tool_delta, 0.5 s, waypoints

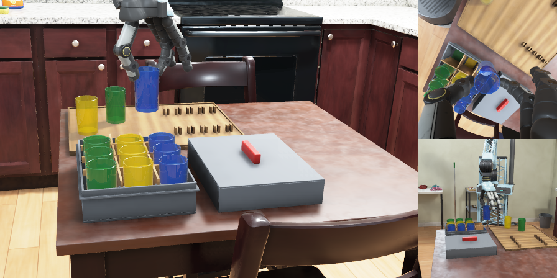R -130 264 1214, 3 100 3, 71 -4 71, 48, tips 0 -38 176, 30 98 175, 0 34 178, -30 96 176. Camera 1247, 1 33 94, 100 -3 0

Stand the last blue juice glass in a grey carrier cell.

R453485515500500501485t500513497i500498501m500480494r500498500
